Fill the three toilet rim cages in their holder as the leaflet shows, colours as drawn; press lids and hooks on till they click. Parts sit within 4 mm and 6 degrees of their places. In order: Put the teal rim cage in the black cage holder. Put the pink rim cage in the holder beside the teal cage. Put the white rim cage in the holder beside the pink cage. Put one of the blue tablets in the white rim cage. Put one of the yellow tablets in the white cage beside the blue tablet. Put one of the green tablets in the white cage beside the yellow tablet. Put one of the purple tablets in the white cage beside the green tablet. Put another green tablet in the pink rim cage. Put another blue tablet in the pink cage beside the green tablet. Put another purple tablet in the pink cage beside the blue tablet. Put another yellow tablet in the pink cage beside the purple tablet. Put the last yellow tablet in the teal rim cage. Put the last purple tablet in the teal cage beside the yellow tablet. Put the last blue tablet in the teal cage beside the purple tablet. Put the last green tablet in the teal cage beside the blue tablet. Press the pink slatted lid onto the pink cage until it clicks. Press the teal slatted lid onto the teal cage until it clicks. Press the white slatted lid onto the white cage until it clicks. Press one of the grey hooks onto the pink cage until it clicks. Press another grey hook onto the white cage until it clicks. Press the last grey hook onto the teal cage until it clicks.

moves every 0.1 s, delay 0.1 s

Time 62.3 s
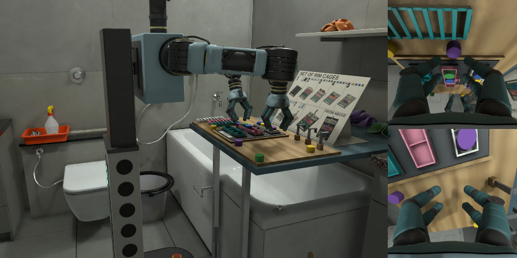C515 R587572541499600501600500508040t519472631i519528631m481528631r481473631e563508470 L558575598514591460594500533040t519528631i519472631m481472631r481528631e487505657

R543497435499515500500
R540497439499514499500
R536498445499513499500
R528504457500510499500
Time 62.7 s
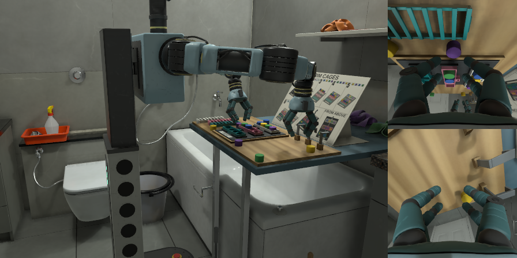C515 R600571521499600500600501492040t519472631i519528631m481528631r481473631e559507457 L558575598514591460594500533040t519528631i519472631m481472631r481528631e487505657

R519511470500507500500
R510515483
R504515492499502499500
R500510498
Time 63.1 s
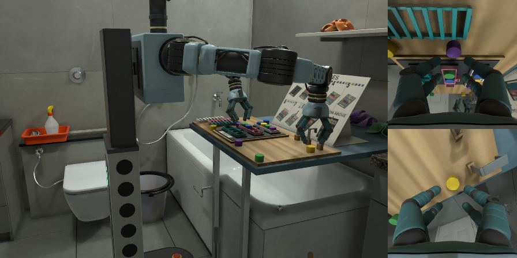C515 R608575509499600501598501482040t519472631i519528631m481528631r481473631e557508453 L558575598514591460594500533040t519528631i519472631m481472631r481528631e487505657

R499506500
hold
hold
hold
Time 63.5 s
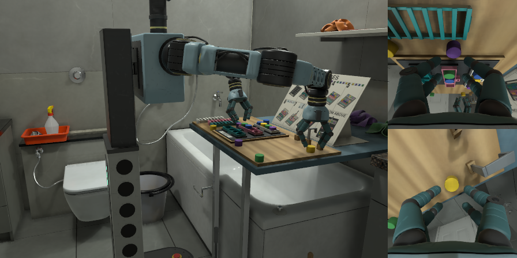C515 R608577508500600500598500482040t519472631i519528631m481528631r481473631e557509453 L558575598514591460594500533040t519528631i519472631m481472631r481528631e487505657

hold
hold
R498499501 L499500501
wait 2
R499499501 L498499501
hold
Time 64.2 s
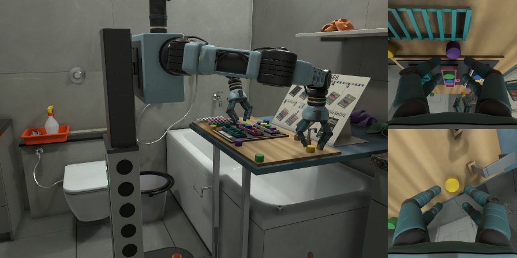C515 R608577509500600500598500482040t519472631i519528631m481528631r481473631e557509453 L558575598514591460594500533040t519528631i519472631m481472631r481528631e487505657

hold
hold
L500506500
L500512500500499500500t500494500i500505500m500505500r500495500
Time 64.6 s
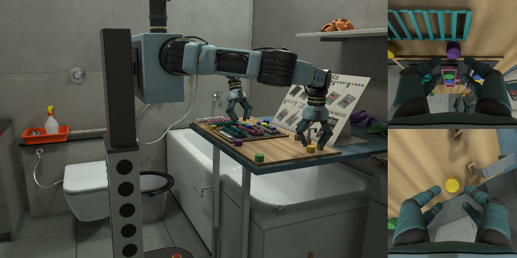C515 R608577509500600500598500482040t519472631i519528631m481528631r481473631e557509453 L558575598514591460594500533040t519528631i519472631m481472631r481528631e486505658

L500514500
L499512501t500494500m500505500r500495500
L499508501t500496500i500504500m500505500r500495500
L499503500t500498500i500501500m500501500r500498500
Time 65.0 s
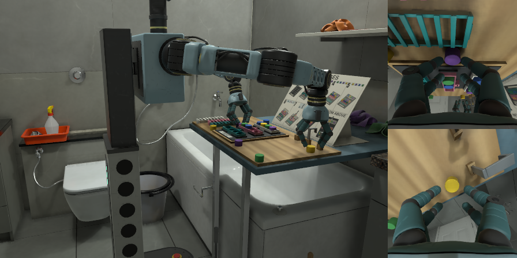C515 R608577509500600500598500482040t519472631i519528631m481528631r481473631e557509453 L559579598514591460594500534030t519523631i519476631m481476631r481524631e487506657

L499497500500500500500t500493498i500510498m500510498r500490497
L499492499t500487495i500519493m500518493r500481493
L500482496t500485494i500523491m500522491r500478491
L501473492t500488496i500518493m500512495r500488495
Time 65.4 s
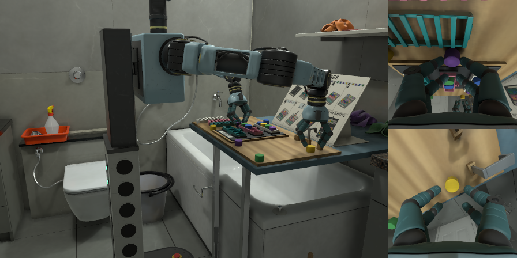C515 R608577509500600500598500482040t519472631i519528631m481528631r481473631e557509453 L559579598514591460594500534024t519519630i519479631m481489628r481510628e487507657

L503468482t500490497i500516495m500501500r500499500
L507468471t500493498i500512497m500497502r500503502
L511477456t500495499i500509498m500494503r500506503
L514485445t500496500i500507499m500493503r500507503e537491476
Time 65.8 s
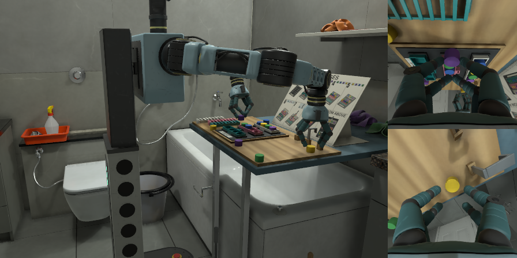C515 R608577509500600500598500482040t519472631i519528631m481528631r481473631e557509453 L560568592514591461594500534025t519519630i519479631m481492627r481508627e489503656

L515493440t500497500i500506499m500493503r500507503e540493471
L514496442i500505499m500494502r500506502
L510503453t500497499i500504499
L507509467t500498499i500503499m500497500r500503500
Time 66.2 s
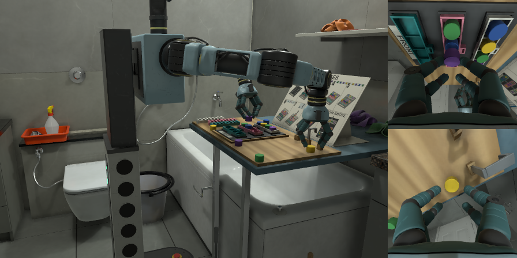C515 R609577509500600500598500482040t519472631i519528631m481528631r481473631e557510453 L566566572514591461594500534026t519520631i519478631m481484630r481515630e502500647

L503514482m500497500r500503500
L500515493
L499511499i500504499m500499500r500501500
L499507500t500495499i500508498m500504499r500496499
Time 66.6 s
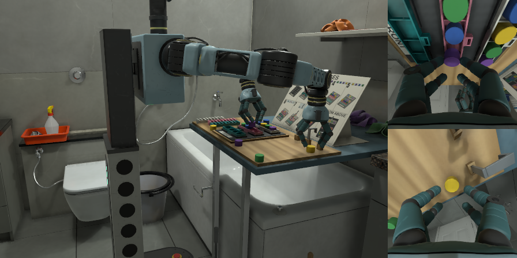C515 R608577509500600500598500482040t519472631i519528631m481528631r481473631e557510453 L567570565514591461594500534026t519520631i519478631m481482630r481518630e508502641

Lt500493498i500511497m500507498r500493498
Lm500507498r500493498
L498500501500501500500t500494498i500510497m500503499r500497499
L498499501t500496499i500507498m500499501r500501501
